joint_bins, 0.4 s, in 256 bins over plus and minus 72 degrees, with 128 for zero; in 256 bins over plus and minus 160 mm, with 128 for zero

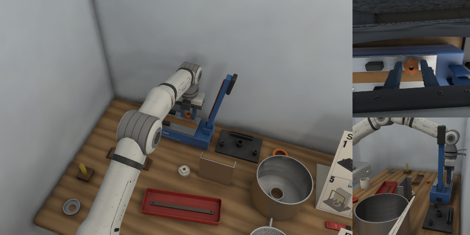R joints 6 58 54 0 68 -5, 774 -72 95, 0 0 -100, -2 -100 0, 35. Torso joints 452. Camera -16 -270 1062, 61 19 -77, 29 -96 -1

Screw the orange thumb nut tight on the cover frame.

128 128 128 128 128 54 81 128
